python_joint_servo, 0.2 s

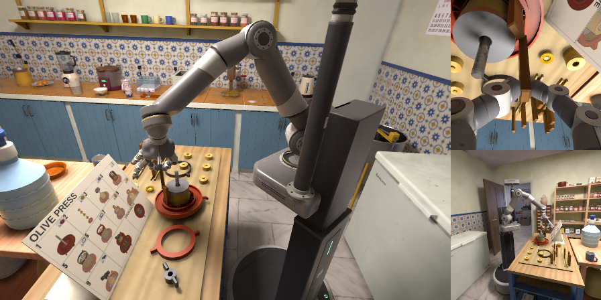R joints -46 27 23 104 -60 66 12, 398 441 234, 38 -12 -92, 46 89 7, 6, tips 0 -16 175, 30 95 177, 0 13 178, -30 104 173. Torso joints 809. Base. Camera -356 738 758, 66 -56 -49, -63 -77 3
arm.servo_j([-0.795, 0.470, 0.398, 1.821, -1.041, 1.143, 0.207])
arm.gripper.move(0.006)
arm.move_thumb(0.000, -0.016, 0.175)
arm.move_index(0.030, 0.095, 0.177)
arm.move_middle(0.000, 0.013, 0.178)
arm.move_ring(-0.030, 0.104, 0.173)
torso.move(0.809)
base.move(0.000, 0.000, 0.000)

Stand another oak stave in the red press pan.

arm.servo_j([-0.807, 0.514, 0.382, 1.845, -1.065, 1.082, 0.281])
arm.gripper.move(0.000)
arm.move_thumb(0.000, -0.002, 0.169)
arm.move_index(0.030, 0.094, 0.177)
arm.move_middle(0.000, -0.009, 0.167)
arm.move_ring(-0.030, 0.109, 0.169)
